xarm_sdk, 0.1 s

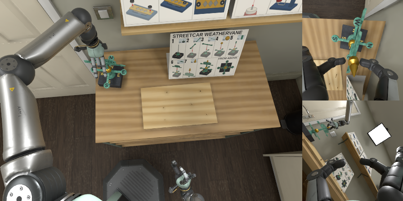R 388 -57 949, 36 69 62, -7 -65 76, 32, tips 0 -26 129, 23 102 129, 0 24 131, -23 103 129. L 531 588 1097, 2 -1 -100, 73 69 1, 32, tips 0 25 129, 23 -103 129, 0 -24 130, -23 -103 129. Base. Camera 335 71 1960, 21 19 -96, 66 -75 -1
right.set_servo_cartesian([388.0, -56.6, 949.1, 50.6, -10.7, 161.4])
right.set_gripper_position(215)
right.move_thumb(0.0, -25.8, 128.8)
right.move_index(23.0, 102.3, 129.1)
right.move_middle(0.0, 23.7, 130.7)
right.move_ring(-23.0, 102.6, 129.2)
left.set_servo_cartesian([530.7, 587.8, 1097.5, 179.6, 1.3, 133.4])
left.set_gripper_position(212)
left.move_thumb(0.0, 25.4, 129.2)
left.move_index(23.0, -102.8, 129.0)
left.move_middle(0.0, -23.8, 130.4)
left.move_ring(-23.0, -102.8, 129.0)
base.move(0.0, 0.0, 0.0)

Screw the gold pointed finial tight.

right.set_servo_cartesian([387.9, -56.8, 949.1, 50.6, -10.7, 161.4])
right.set_gripper_position(218)
right.move_thumb(0.0, -26.0, 128.9)
right.move_index(23.0, 102.6, 128.8)
right.move_middle(0.0, 23.9, 130.6)
right.move_ring(-23.0, 102.6, 129.3)
left.set_servo_cartesian([531.8, 587.1, 1098.5, 180.1, 1.1, 159.8])
left.set_gripper_position(211)
left.move_thumb(0.0, 25.7, 129.2)
left.move_index(23.0, -102.5, 129.5)
left.move_middle(0.0, -24.1, 131.2)
left.move_ring(-23.0, -102.5, 129.5)
base.move(0.0, 0.1, 0.0)
